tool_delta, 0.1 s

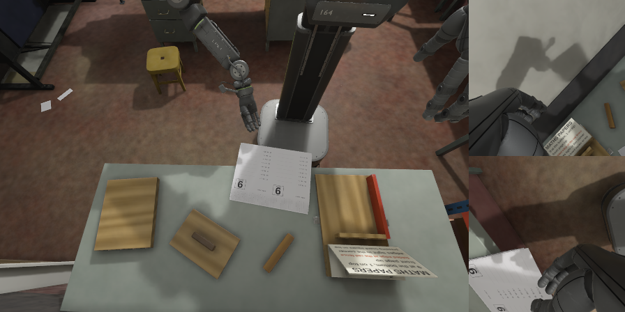R 31 692 427, 29 9 -95, 0 100 9, 15, tips 12 26 105, 18 53 105, 3 53 106, -11 53 102, -23 55 92. L 244 234 208, 0 100 0, 16 0 99, 81, tips 13 10 103, 18 -89 104, 3 -90 105, -11 -90 102, -24 -88 86. Base. Camera 1484, -4 91 41, 100 4 0

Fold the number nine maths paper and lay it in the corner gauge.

R501500500500500500500t500499499i500500500m500500500l500500500 L501500500500500500500 B502519492
